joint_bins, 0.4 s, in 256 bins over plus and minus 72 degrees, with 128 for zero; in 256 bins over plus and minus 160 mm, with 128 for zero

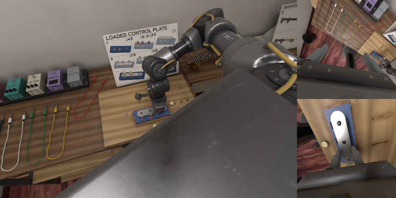R joints 69 40 -109 122 -70 -30 99, 347 -258 76, 0 0 -100, 94 -34 0, 33. L joints 134 20 -131 82 -74 43 143, 577 261 499, 0 0 -100, 0 -100 0, 110. Torso joints 918. Head -36 60. Camera 105 -39 747, 40 -29 -87, -58 -81 0

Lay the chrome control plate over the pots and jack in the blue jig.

127 128 128 127 129 127 127 0 128 128 128 128 128 128 128 255 128 128 128
